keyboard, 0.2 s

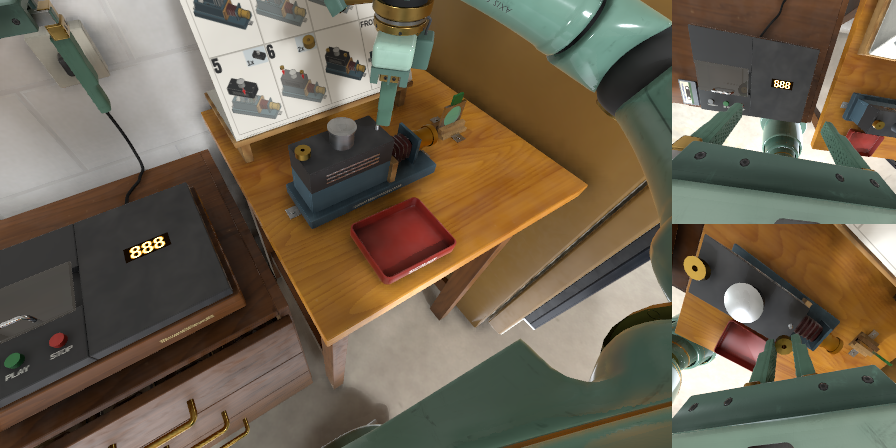R 76 290 423, -1 100 0, 22 0 98, 22. L -301 189 271, 0 100 0, 89 0 45, 110. Base. Camera 454, 0 81 58, 100 0 0

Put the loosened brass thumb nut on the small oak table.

R> d14 f4 s17 e19 x22
